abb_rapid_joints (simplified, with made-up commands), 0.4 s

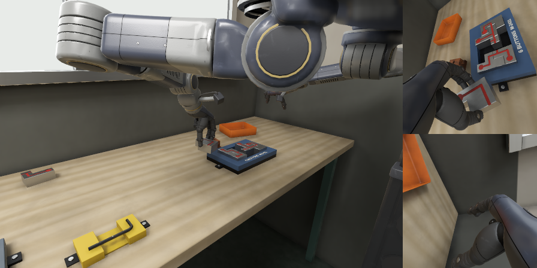R joints 87 87 -105 101 20 -44 38, 514 -521 166, 23 -61 -76, 97 7 23, 86, tips 15 -5 125, 23 94 128, 6 98 125, -10 40 66, -22 39 59. L joints 36 92 -107 100 94 -36 -10, 446 24 103, 0 1 -100, -34 94 1, 45, tips 15 -17 125, 24 -77 125, 7 -77 125, -10 -43 56, -22 -42 51. Torso joints 588. Base. Camera -105 518 377, 72 -62 -32, -65 -76 2
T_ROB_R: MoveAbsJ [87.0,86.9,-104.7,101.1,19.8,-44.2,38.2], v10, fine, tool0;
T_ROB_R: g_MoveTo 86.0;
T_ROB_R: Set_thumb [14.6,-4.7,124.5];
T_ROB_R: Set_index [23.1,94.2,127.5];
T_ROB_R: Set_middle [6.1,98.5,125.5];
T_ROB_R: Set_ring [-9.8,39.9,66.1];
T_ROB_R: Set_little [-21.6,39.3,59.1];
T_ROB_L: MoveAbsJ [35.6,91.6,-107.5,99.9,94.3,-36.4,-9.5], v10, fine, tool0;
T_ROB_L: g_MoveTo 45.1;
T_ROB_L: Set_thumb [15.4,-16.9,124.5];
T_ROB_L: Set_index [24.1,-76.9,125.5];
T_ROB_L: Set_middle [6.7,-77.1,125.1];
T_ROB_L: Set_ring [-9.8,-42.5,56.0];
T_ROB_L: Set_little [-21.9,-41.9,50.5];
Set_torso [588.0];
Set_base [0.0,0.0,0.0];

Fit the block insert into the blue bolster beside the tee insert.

T_ROB_R: MoveAbsJ [87.0,86.6,-104.8,101.1,19.4,-44.2,38.3], v10, fine, tool0;
T_ROB_R: g_MoveTo 86.3;
T_ROB_R: Set_thumb [14.5,-4.7,124.5];
T_ROB_R: Set_index [23.4,98.0,125.2];
T_ROB_R: Set_middle [6.1,98.3,125.5];
T_ROB_R: Set_ring [-9.8,39.8,66.1];
T_ROB_R: Set_little [-21.3,39.3,58.5];
T_ROB_L: MoveAbsJ [27.7,94.9,-110.7,104.4,67.1,-36.1,36.9], v100, fine, tool0;
T_ROB_L: g_MoveTo 30.5;
T_ROB_L: Set_thumb [19.4,-58.6,110.2];
T_ROB_L: Set_index [21.8,-55.1,120.6];
T_ROB_L: Set_middle [5.7,-56.3,118.5];
T_ROB_L: Set_ring [-9.9,-42.7,55.8];
T_ROB_L: Set_little [-21.5,-41.9,50.5];
Set_torso [590.0];
Set_base [0.0,0.1,0.0];
